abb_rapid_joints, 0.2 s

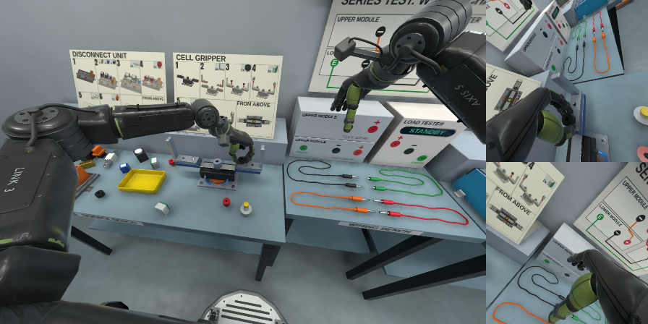R joints 97 41 -64 94 -112 96 -134, 554 -200 303, 0 0 -100, 100 0 0, 96, tips 15 -12 123, 21 106 124, 4 106 125, -13 107 122, -28 104 102. L joints 100 38 -103 93 100 -47 -5, 530 79 120, -1 1 -100, -53 85 2, 19, tips 16 -30 124, 24 -63 124, 6 -64 124, -10 -42 56, -22 -42 51. Torso joints 406. Base. Camera 105 11 528, 71 10 -70, 15 -99 0
T_ROB_R: MoveAbsJ [96.8,40.9,-64.2,93.5,-112.2,95.8,-133.7], vmax, fine, tool0;
T_ROB_R: g_MoveTo 96.0;
T_ROB_R: Set_thumb [15.0,-11.9,123.1];
T_ROB_R: Set_index [21.1,105.6,124.2];
T_ROB_R: Set_middle [3.9,106.2,125.3];
T_ROB_R: Set_ring [-12.5,106.7,121.6];
T_ROB_R: Set_little [-28.2,104.3,102.2];
T_ROB_L: MoveAbsJ [99.6,37.6,-102.9,93.2,100.1,-46.6,-4.9], vmax, fine, tool0;
T_ROB_L: g_MoveTo 18.6;
T_ROB_L: Set_thumb [16.2,-30.1,123.6];
T_ROB_L: Set_index [23.8,-63.3,124.2];
T_ROB_L: Set_middle [6.3,-64.1,124.4];
T_ROB_L: Set_ring [-9.8,-42.5,55.9];
T_ROB_L: Set_little [-22.0,-41.6,51.0];
Set_torso [405.7];
Set_base [0.0,0.0,0.0];

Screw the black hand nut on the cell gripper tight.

T_ROB_R: MoveAbsJ [96.8,40.8,-64.3,93.4,-112.1,95.8,-133.7], vmax, fine, tool0;
T_ROB_L: MoveAbsJ [88.6,34.9,-87.0,82.3,109.3,-61.8,-36.3], vmax, fine, tool0;
T_ROB_L: g_MoveTo 3.7;
T_ROB_L: Set_thumb [15.0,-51.3,115.6];
T_ROB_L: Set_index [22.4,-54.6,121.4];
T_ROB_L: Set_middle [5.5,-54.8,120.1];
T_ROB_L: Set_ring [-9.9,-42.1,56.3];
T_ROB_L: Set_little [-21.4,-40.8,51.7];
Set_base [0.1,0.0,0.0];
